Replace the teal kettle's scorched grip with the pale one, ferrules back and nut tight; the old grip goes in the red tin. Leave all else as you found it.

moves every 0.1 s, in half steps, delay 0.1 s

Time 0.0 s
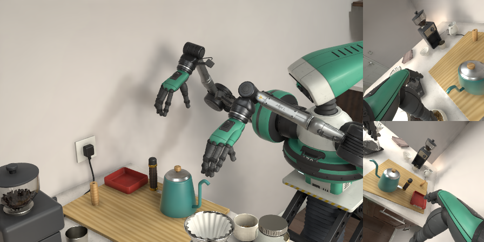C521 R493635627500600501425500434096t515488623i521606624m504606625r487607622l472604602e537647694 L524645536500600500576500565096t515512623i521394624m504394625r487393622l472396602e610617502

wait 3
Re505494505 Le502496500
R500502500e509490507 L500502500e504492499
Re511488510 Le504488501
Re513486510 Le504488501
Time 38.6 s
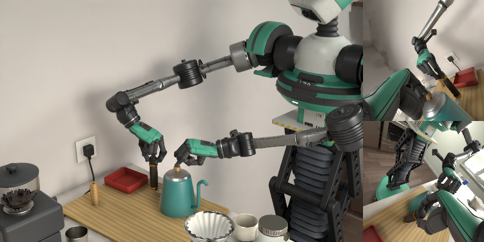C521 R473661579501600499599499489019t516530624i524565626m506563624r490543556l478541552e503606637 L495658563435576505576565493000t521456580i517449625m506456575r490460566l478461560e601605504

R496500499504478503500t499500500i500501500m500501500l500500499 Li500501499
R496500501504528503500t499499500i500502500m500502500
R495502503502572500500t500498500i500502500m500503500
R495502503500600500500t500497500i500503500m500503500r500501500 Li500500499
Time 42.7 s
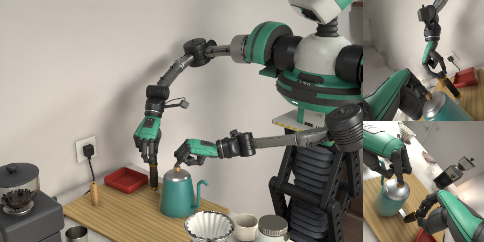C521 R472661580500600501481501402016t515533623i523565625m506562624r490541557l479540552e513597676 L495658563435576505576565493000t521456580i517449625m506456575r490460566l478461560e601605504

R497500495500408500500l500501499
R497500495500394500500t500515495i499491497m500494497r500501499
R497500495500386500500t501516494r500502499e469536400
R499500496500382500500t501518494i499490497m500493497
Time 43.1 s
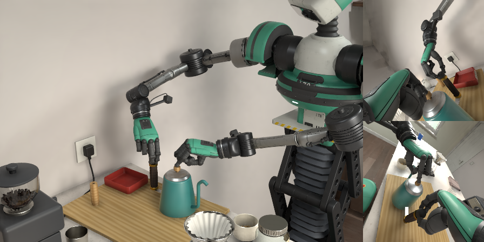C521 R472661580500600500551500414017t515532623i523565625m506562624r490542556l478541551e507606660 L495658563435576505576565493000t521456580i517449625m506456575r490460566l478461560e601605504

R499500496502382500500t501519493i499489497m499492497
R501500496502384500500t501518494i499490497
R501498496502404500500t500507498i499496499m500497499
R500498498504430501500t500499500i500501500m501501500
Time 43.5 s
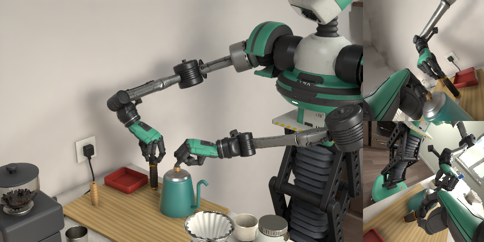C521 R473661579501600499598499481016t515532623i524565625m506561624r490543556l478542551e504607637 L495658563435576505576565493000t521456580i517449625m506456575r490460566l478461560e601605504

R498498500504478501500t500499500i500502500m501502500
R496500501504528501500t499499500i500502500m500503500
R495502503502570502500t500499500i500502500m500503500e502504563
R497502506502600502500i500502500
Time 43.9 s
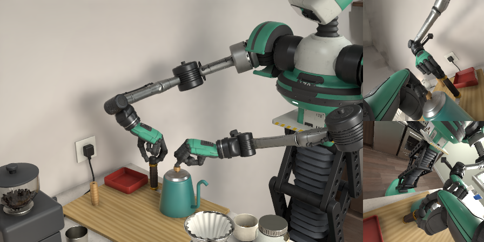C521 R473661579501600500599499485021t515530624i524567625m506564624r490543556l478542551e504607640 L495658563435576505576565493000t521456580i517449625m506456575r490460566l478461560e601605504

R497500506500614500500t500499500i500501500
R497500504500616500500i500499500e526484621
R497500504500616500500t500498500m500501500r500499502l500499501
R500500502498616500500t500497500i500500501m500502501r500497504l500499503
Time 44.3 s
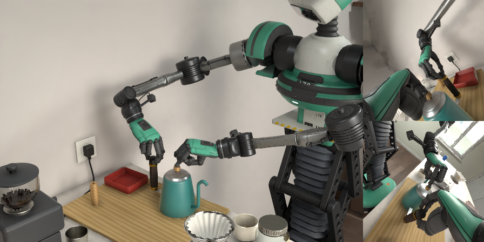C521 R472661580500600502555501417023t515529624i524568625m506566624r490543556l478541551e508605664 L495658563435576505576565493000t521456580i517449625m506456575r490460566l478461560e601605504

R500500502498606500500i500501500m500502501r500497504l500499503
R502500502498590500500r500498503
R502502500498582502500r500499503l500500502
R500502498498578502500t500499500m500501500
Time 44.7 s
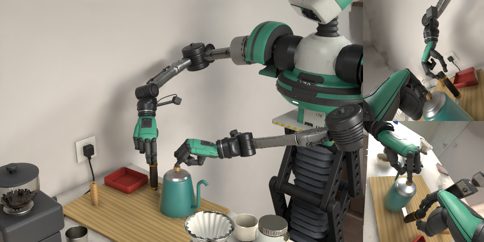C521 R472661580501600501484501401027t515526624i524568625m506568625r490540560l478540554e513596677 L495658563435576505576565493000t521456580i517449625m506456575r490460566l478461560e601605504

R502502498500576500500r500500502l500500502
R502500500502576500500r500500502
R500502500502586500500r500500502l500500502
R498502498500598500500r500500502
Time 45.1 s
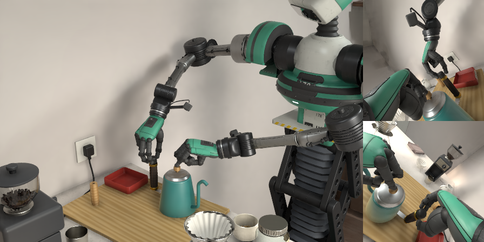C521 R473661581501600501432501427029t515525624i524569625m506568625r490540563l478540556e514596677 L495658563435576505576565493000t521456580i517449625m506456575r490460566l478461560e601605504

R496500497502608502500r500500502
R494500497502614502500r500501502l501499502
R496500497502600500500
R498500500504574501500e488544433
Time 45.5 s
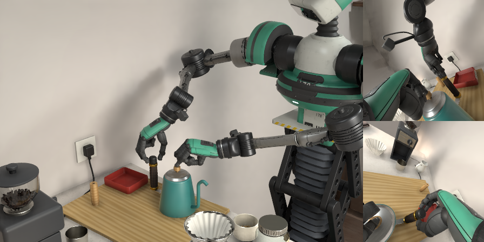C521 R473661580500600499400500498029t515525624i524569625m506568625r490540566l478540559e511610665 L495658563435576505576565493000t521456580i517449625m506456575r490460566l478461560e601605504

R498500500504544501500
hold
R498502502502504498500
R498502502 Li501502499
